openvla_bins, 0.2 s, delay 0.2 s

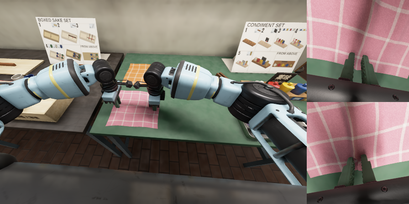R 7 26 543, 0 61 79, 7 -79 61, 15. L -191 11 555, -1 62 79, -7 78 -62, 15. Base. Head 4 52. Camera 458, 0 -62 -79

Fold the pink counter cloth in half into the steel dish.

128 128 128 128 128 128 24 129 128 128 129 128 128 26 128 128 128 128 128
